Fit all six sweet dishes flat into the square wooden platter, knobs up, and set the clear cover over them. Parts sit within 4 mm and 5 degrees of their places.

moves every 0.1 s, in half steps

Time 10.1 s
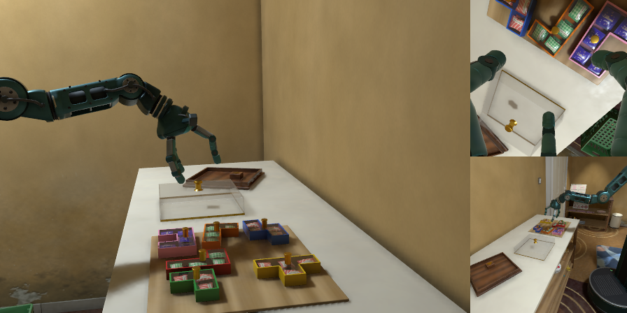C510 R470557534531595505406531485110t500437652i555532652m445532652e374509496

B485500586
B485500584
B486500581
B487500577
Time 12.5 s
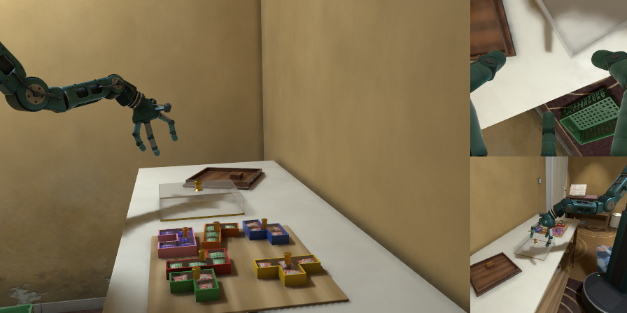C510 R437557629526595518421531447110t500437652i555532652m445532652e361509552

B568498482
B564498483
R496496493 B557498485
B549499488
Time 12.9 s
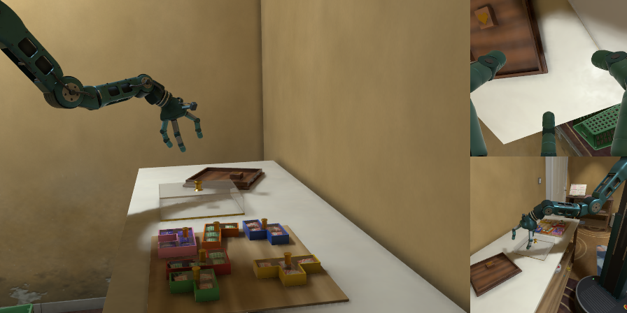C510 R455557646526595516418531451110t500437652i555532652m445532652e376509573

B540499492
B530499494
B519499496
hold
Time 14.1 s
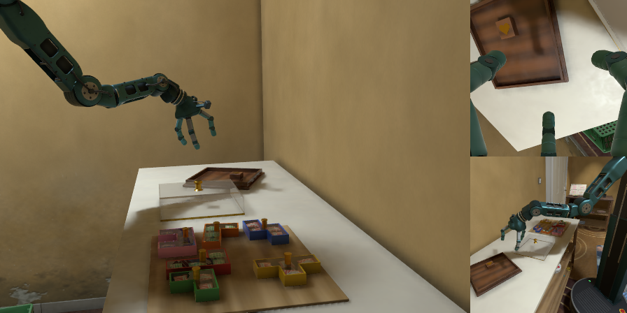C510 R465557655527595516417531453110t500437652i555532652m445532652e385509586

B508499498
B508499499
B509499499
B509499498
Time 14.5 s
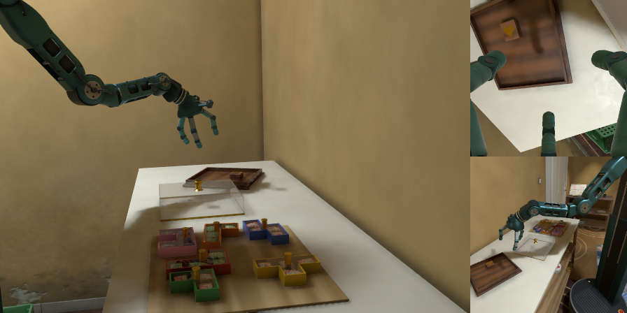C510 R467557657527595516417531454110t500437652i555532652m445532652e388508589

B509499497
B510499497
B510499496
R506506508 B510499496
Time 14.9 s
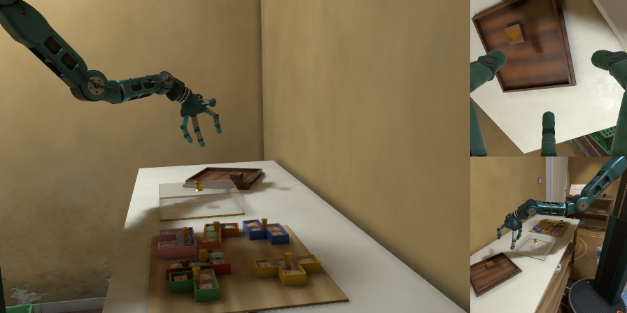C510 R470556658528595516417532455110t500437652i555532652m445532652e392506595

R507510510 B511499498
B512499500
R501504504500498500500 B512499500
B512499500
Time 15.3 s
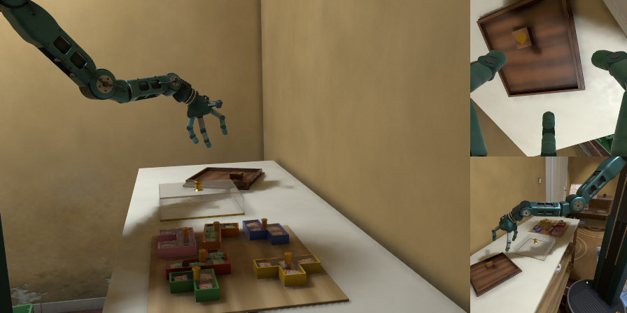C510 R475557663527595515416531455110t500437652i555532652m445532652e396505599

B512499499
B511499499
R500500500 B510499499
B510499499
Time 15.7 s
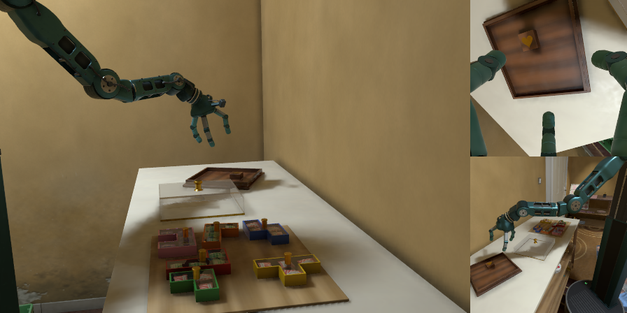C510 R478557665527595515416531456110t500437652i555532652m445532652e399505602

B510499499
B509499499
B508499500
B507499499
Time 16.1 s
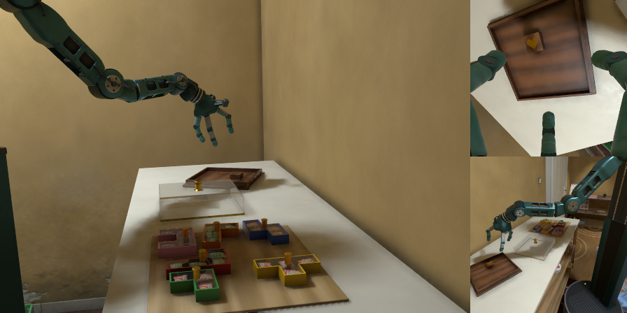C510 R480557667527595515416531456110t500437652i555532652m445532652e401505605

B506499499
B506499499
B505499499
B504499499
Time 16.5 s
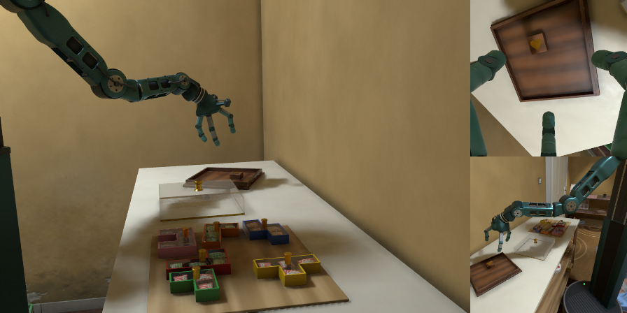C510 R482557669527595515416531456110t500437652i555532652m445532652e403505607

B503499499
hold
B501499499
hold
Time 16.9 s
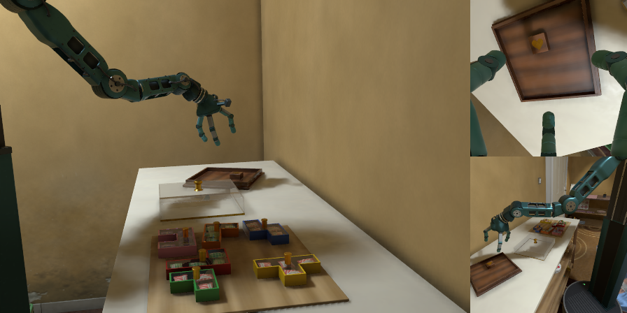C510 R482557670528595515416531456110t500437652i555532652m445532652e403505608

hold
hold
B500500500
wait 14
R500504500
R500514500e500514500
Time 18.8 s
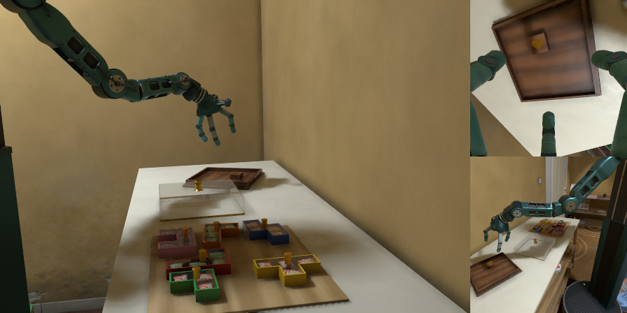C510 R482557670527595515416531456110t500437652i555532652m445532652e403505608

R500530500e500532500
R500544500e500544500
R500554500e500544500
R500552500e500542500
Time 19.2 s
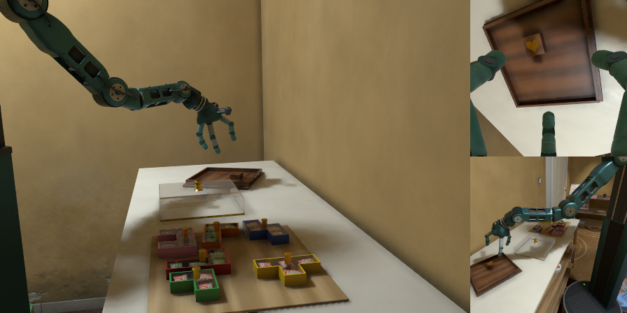C510 R482566670528595515416531456110t500437652i555532652m445532652e403513608

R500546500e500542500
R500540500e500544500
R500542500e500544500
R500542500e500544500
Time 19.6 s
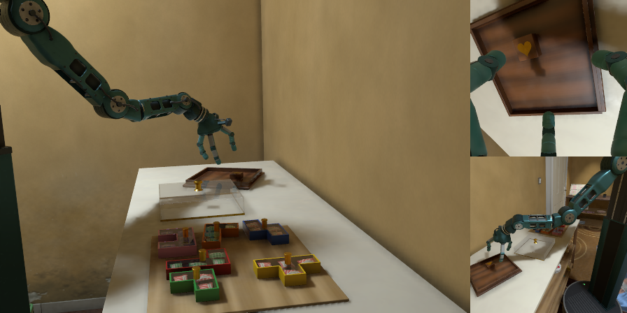C510 R482575670528595515416531456110t500437652i555532652m445532652e403522608

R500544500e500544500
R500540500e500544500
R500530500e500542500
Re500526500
